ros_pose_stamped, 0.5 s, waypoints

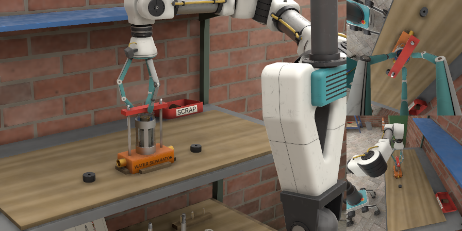R 599 -105 189, 0 0 -100, 98 -21 0, 50, tips 0 -33 199, 27 16 199, -26 16 199. Base. Camera -491 1066 637, 61 -74 -29, -77 -64 -1
pose: {position: {x: 0.5985, y: -0.1053, z: 0.1891}, orientation: {x: 0.779, y: 0.627, z: 0.001, w: 0.000}}
gripper: {position: 0.0503}
thumb: {thumb_x: 0.0000, thumb_y: -0.0329, thumb_z: 0.1994}
index: {index_x: 0.0266, index_y: 0.0159, index_z: 0.1991}
middle: {middle_x: -0.0264, middle_y: 0.0159, middle_z: 0.1992}
base: {forward: 0.0000, left: 0.0000, turn_left: 0.000}

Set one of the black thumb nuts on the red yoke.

pose: {position: {x: 0.5955, y: -0.1189, z: 0.2166}, orientation: {x: 0.765, y: 0.643, z: 0.001, w: 0.000}}
gripper: {position: 0.0396}
thumb: {thumb_x: 0.0000, thumb_y: -0.0262, thumb_z: 0.1984}
index: {index_x: 0.0206, index_y: 0.0119, index_z: 0.1981}
middle: {middle_x: -0.0204, middle_y: 0.0119, middle_z: 0.1982}
base: {forward: 0.0001, left: 0.0000, turn_left: 0.000}
